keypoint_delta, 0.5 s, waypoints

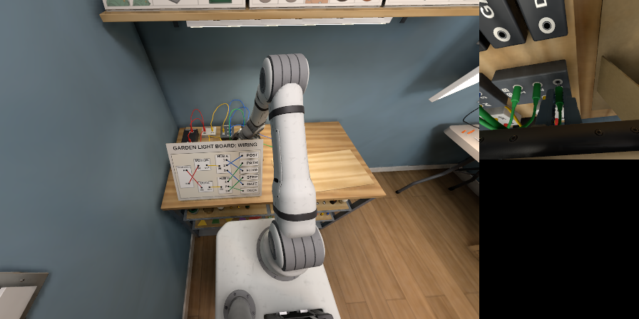R -43 691 583, -53 85 3, -6 0 -100, 11. Base. Camera 772, 0 80 59, 100 0 0

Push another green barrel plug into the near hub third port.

R501522500499501490500501511 B500500500
